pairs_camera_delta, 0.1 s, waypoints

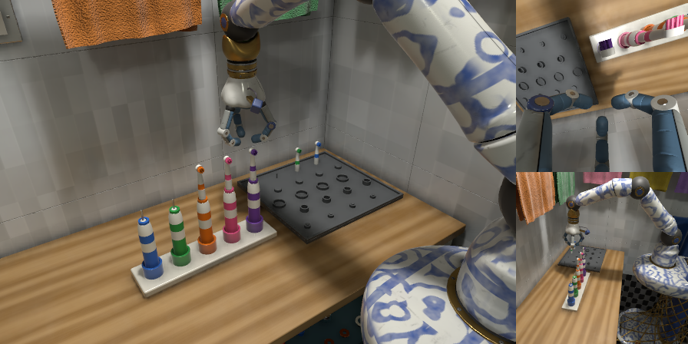R -30 -67 855, 1 85 52, -98 -9 17, 30, tips 0 -23 132, 20 12 132, -20 12 133. Base. Camera 567, -2 -87 -50

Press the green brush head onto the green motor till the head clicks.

position x=+41 y=-2 z=+36 rotation rx=-0.5 ry=-0.3 rz=-0.4 grip=+1 thumb thumb_x=+0 thumb_y=+0 thumb_z=+0 index index_x=+0 index_y=+0 index_z=+0 middle middle_x=+0 middle_y=+0 middle_z=+0 | base forward=+0 left=+0 turn_left=+0.0
